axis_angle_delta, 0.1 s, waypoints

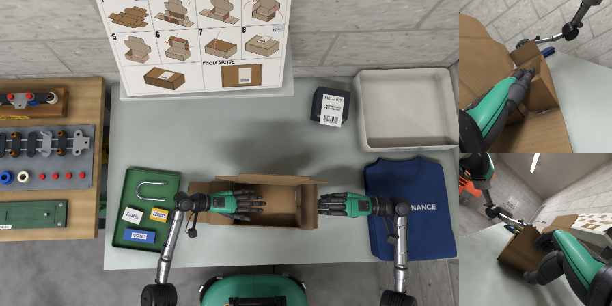R 533 -210 97, 3 71 -70, 3 70 71, 63, tips 15 8 125, 21 85 126, 4 86 125, -13 86 121, -27 87 110. L 541 81 9, -15 -46 -88, -9 89 -45, 29, tips 54 -104 74, 26 -143 96, 5 -153 102, -17 -145 97, -40 -122 85. Base. Camera 510 113 1211, 20 -1 -98, -3 -100 0

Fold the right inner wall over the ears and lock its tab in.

right position: 0.5 3.9 0.3; rotation: 0.10 0.80 -0.58 0.1; gripper: 6.2; thumb: 0.0 0.0 0.0; index: 0.0 0.0 0.0; middle: 0.0 0.1 0.0; ring: 0.0 0.0 0.0; little: -0.1 0.3 -0.1
left position: -0.1 0.0 -1.4; rotation: -0.06 0.96 -0.26 0.8; gripper: 3.1; thumb: 0.1 0.1 0.2; index: 0.0 0.0 0.0; middle: 0.0 0.0 0.0; ring: 0.0 0.0 0.0; little: 0.0 -0.1 0.0
base: 0.0 0.1 0.0
